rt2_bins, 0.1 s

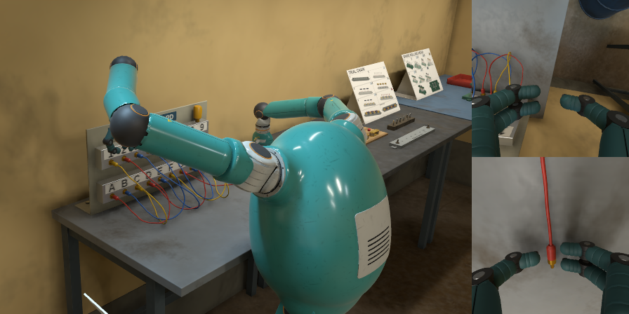R 544 -489 11, 3 -15 -99, 97 22 0, 24, tips 0 -21 129, 12 20 130, -12 20 130. L 412 335 303, 3 2 -100, -15 99 1, 24, tips 0 21 129, 12 -20 130, -12 -20 131. Base. Camera -754 1231 861, 60 -71 -36, -75 -66 5

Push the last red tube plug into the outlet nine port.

0 127 129 125 128 128 128 206 128 128 128 128 128 128 128 128 128 128 128 128 128 128 128 207 128 128 128 128 128 128 128 128 128 128 128 128
